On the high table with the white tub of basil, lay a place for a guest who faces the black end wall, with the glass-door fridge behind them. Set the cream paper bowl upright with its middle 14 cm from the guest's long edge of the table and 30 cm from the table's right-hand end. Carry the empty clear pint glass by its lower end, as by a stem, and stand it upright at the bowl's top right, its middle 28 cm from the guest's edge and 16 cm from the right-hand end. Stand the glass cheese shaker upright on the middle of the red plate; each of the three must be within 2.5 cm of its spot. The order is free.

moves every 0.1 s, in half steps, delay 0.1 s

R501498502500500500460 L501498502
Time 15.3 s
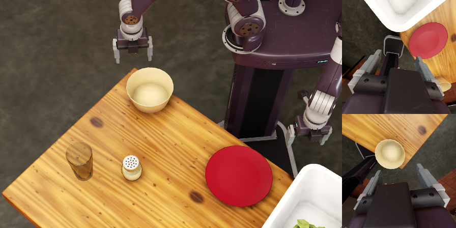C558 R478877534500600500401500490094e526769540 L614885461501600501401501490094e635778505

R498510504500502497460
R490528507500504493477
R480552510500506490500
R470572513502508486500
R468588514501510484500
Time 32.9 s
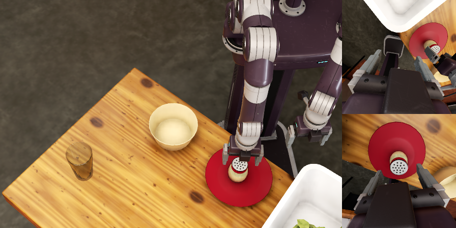C558 R566912458500600497400500502093e567788487 L614885461501600501401501490094e635778505

R427454520484512502500
R405472524487518502500
R396488526488522504500
R392500526488524507500
R390504528488524507500e443514543 Le500498500
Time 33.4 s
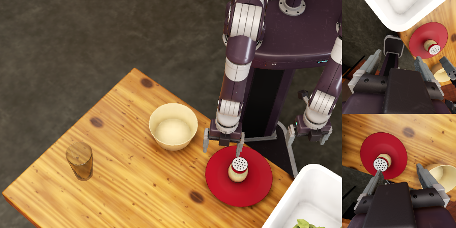C558 R545905464496599484401498516093e552782495 L614885461501600501401501490094e635778505

R389504529489522508500e447520553 Le498500497
R385502530487522510500e446518548
R383502528484524509500e439514539
R383502528483524508500e437516535
R383502528482524509500
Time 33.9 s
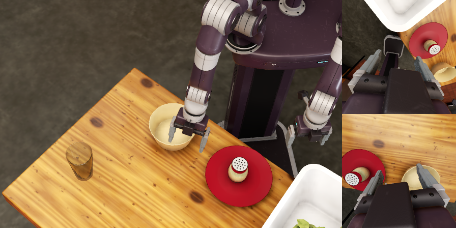C558 R516907471485595474407496537093e536786505 L614885461501600501401501490094e635778504

R386504528480522510500
R388502527478522511500
R389502526477520512500
R389502526476518515500
R389504526476516515500
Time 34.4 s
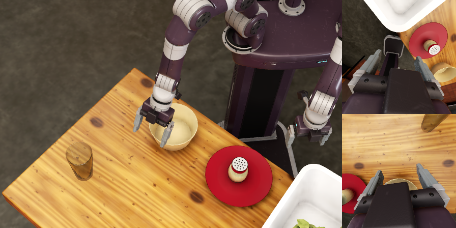C558 R486908478472587460416498554093e519793515 L614885461501600501401501490094e635778504

R388508522475512516500
R388514517475510516500
R393526508473506518500
R401538495472500519500
R416552478472492519500
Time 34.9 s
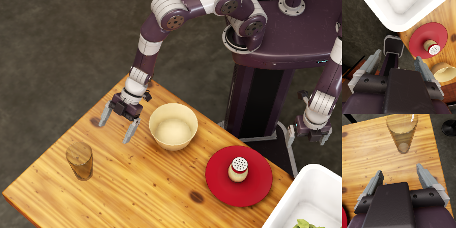C558 R457914481457571444421500561093e503810523 L614885461501600501401501490094e635778504

R435558467474488519500
R460552467479488516500
R481538474486492511500
R495520486492496506500
hold
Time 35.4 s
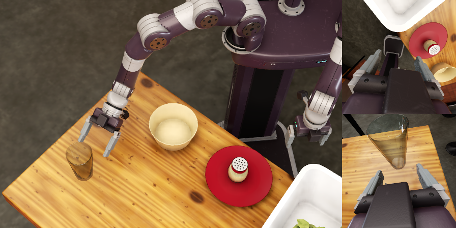C558 R443927473456554428415500553093e497832524 L614885461501600501401501490094e635778504

hold
hold
R494506489
R488516477
R481526464
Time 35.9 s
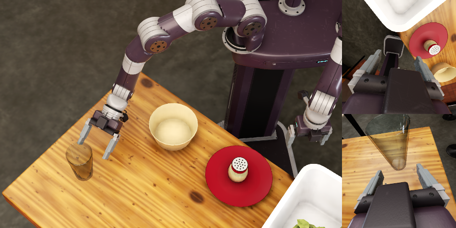C558 R442928471455553428415500553093e497836522 L614885461501600501401501490094e635778504

R476530458
R477528460
R480522467
R486516475
R490512483
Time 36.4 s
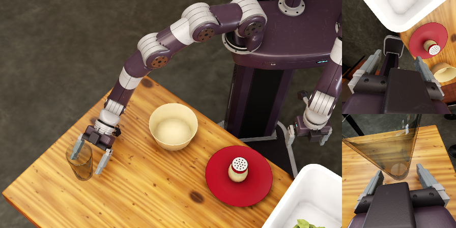C558 R436936461456553428415500552093e497847517 L614885461501600501401501490094e635778504

R496506491
hold
hold
hold
R501498502500500500460
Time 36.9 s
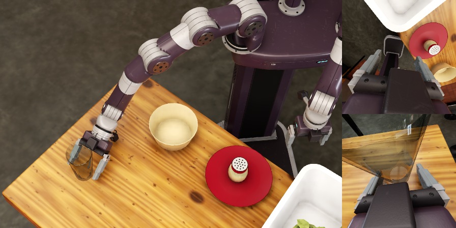C558 R435937459455553428415500553093e498849516 L614885461501600501401501490094e635778504

R501498502500498500460
R502496503498500501460
R502496503498500501490
R501488502500500500490
R502474503500500500490
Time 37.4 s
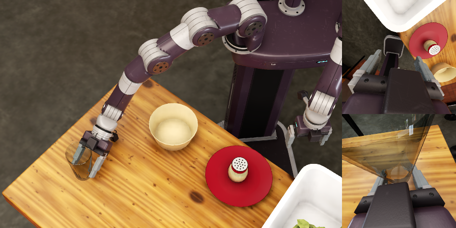C558 R435937459456553428415500552066e498849517 L614885461501600501401501490094e635778504

R507454510500498500500
R520438523500492500500
R535440543498488501500
R548456564498486501500
R558476577500484500500
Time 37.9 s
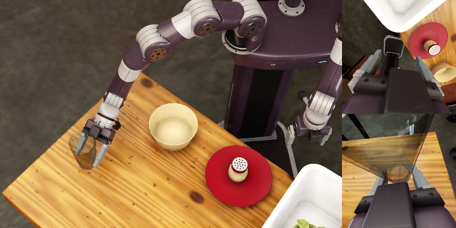C558 R442925468460553425412499547066e496833522 L614885461501600501401501490094e635778504

R560490580499482498500
R563498580499482498500
R562504579499482498500
R556520571500484500500
R543540557498486501500
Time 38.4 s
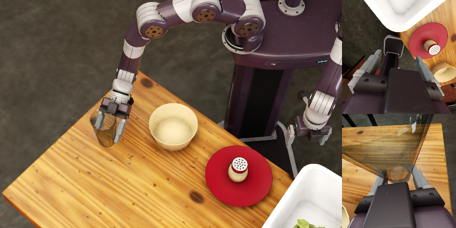C558 R457926488472553420405499533066e495830537 L614885461501600501401501490094e635778504

R529548538
R514542519499496498500
R505528506
hold
hold
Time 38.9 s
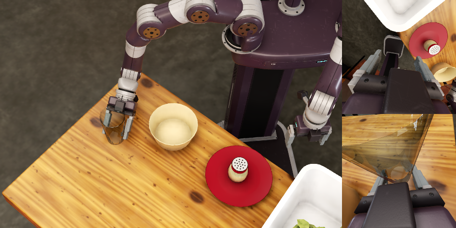C558 R461936493476553419404500528066e494839542 L614885461501600501401501490094e635778504

hold
hold
R501498502
R501504502
R503508500
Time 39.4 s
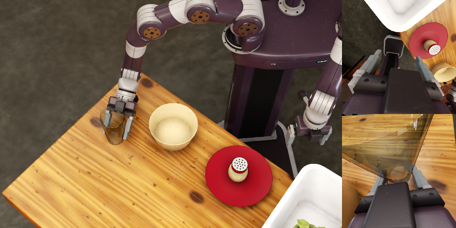C558 R461937493476553419404500528066e494840542 L614885461501600501401501490094e635778504

R504508502
R502496503
hold
R501496502
hold
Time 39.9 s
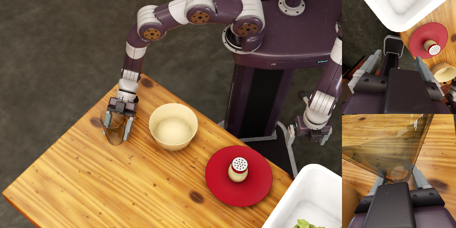C558 R461937493476553419404500528066e494840542 L614885461501600501401501490094e635778504

hold
hold
R503498500500500500528
hold
hold
hold
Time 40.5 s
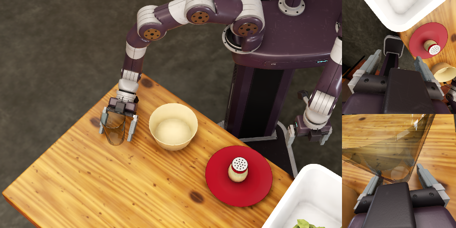C558 R461937493476553419404500528094e494840541 L614885461501600501401501490094e635778504

R502496503
R505488514
R509480528
R517466550
R522454569
R526442578
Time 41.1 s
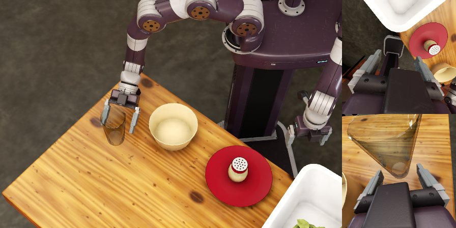C558 R464931502475553419404500529094e495833549 L614885461501600501401501490094e635778504

R529434578
R531422561
R533410540
R534404522
R534404512
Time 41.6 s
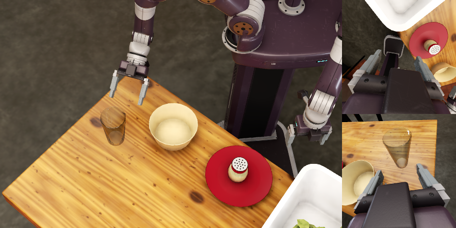C558 R472910517475553419404500529094e501811561 L614885462501600501401501490094e635778504

R528418507
R521438504
R512466503
R506486501
hold
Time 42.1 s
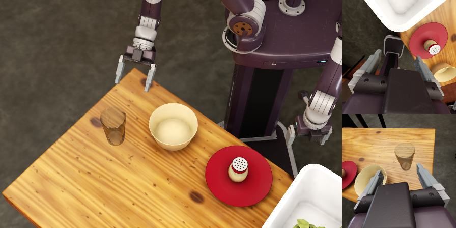C558 R476896518475553419404500529094e507799561 L614885462501600501401501490094e635778504

hold
hold
hold
hold
hold
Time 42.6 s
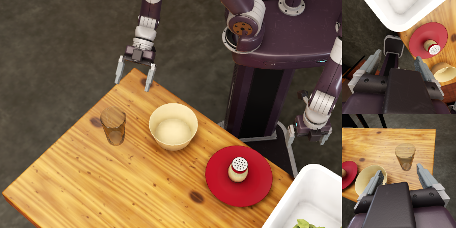C558 R476896518476553419404500528094e507799561 L614885462501600501401501490094e635778504

hold
hold
hold
hold
hold
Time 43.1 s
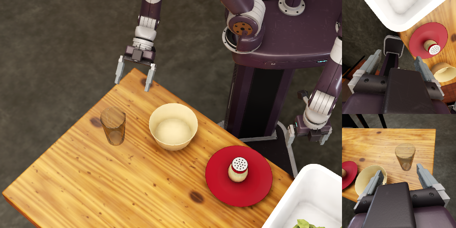C558 R476896518476553419404500528094e507799561 L614885462501600501401501490094e635778504

done
